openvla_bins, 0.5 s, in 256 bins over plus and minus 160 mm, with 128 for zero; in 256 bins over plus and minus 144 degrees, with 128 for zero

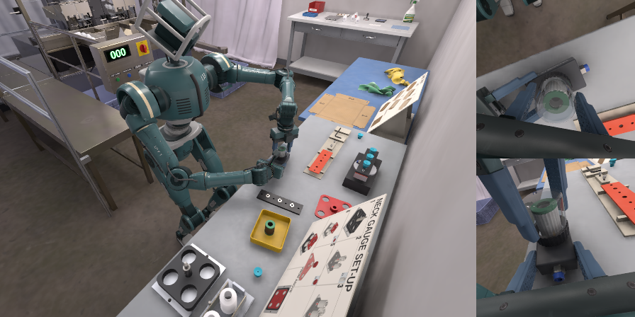R 176 21 1091, 46 -21 86, 87 32 -38, 56. L 194 -34 1083, 0 76 66, 94 -23 26, 60. Base. Camera 754, 0 -76 -65

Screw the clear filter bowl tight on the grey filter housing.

128 128 128 128 128 128 94 128 128 128 128 89 94 138 128 128 128
